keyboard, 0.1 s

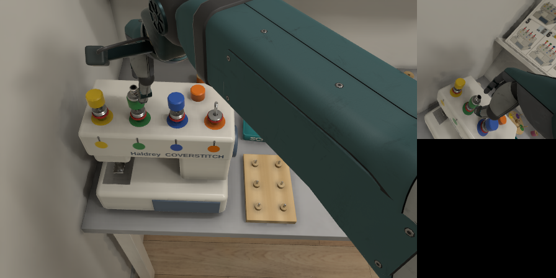R -93 365 359, -19 98 -3, -29 -2 96, 22, tips 15 21 124, 15 73 125, 7 43 74. Base. Camera 687, 3 82 57, 100 -4 0

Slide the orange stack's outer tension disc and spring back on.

> a1 f5 x1
